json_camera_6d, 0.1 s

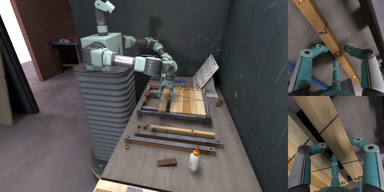R 174 13 1194, -2 88 47, -31 -46 83, 47, tips 0 -27 144, 40 22 147, -21 7 143. L 203 -93 1460, 3 88 48, -35 46 -82, 43, tips 0 30 146, 25 -15 146, -26 -15 146. Base. Camera 663, -3 -88 -48
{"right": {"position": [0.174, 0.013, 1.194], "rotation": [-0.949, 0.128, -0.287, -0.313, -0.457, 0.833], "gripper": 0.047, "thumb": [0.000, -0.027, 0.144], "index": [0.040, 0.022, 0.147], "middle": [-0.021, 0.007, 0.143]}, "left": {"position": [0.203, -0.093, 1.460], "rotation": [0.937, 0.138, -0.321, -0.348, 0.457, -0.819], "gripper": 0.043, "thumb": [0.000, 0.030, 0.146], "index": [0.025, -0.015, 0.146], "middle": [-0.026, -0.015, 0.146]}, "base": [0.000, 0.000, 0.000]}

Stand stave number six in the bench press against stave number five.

{"right": {"position": [0.174, 0.013, 1.194], "rotation": [-0.949, 0.126, -0.288, -0.313, -0.457, 0.833], "gripper": 0.032, "thumb": [0.000, -0.023, 0.142], "index": [0.009, 0.005, 0.137], "middle": [-0.005, 0.014, 0.138]}, "left": {"position": [0.203, -0.093, 1.459], "rotation": [0.937, 0.138, -0.321, -0.348, 0.457, -0.819], "gripper": 0.043, "thumb": [0.000, 0.030, 0.146], "index": [0.025, -0.015, 0.146], "middle": [-0.026, -0.015, 0.146]}, "base": [0.000, 0.000, 0.000]}
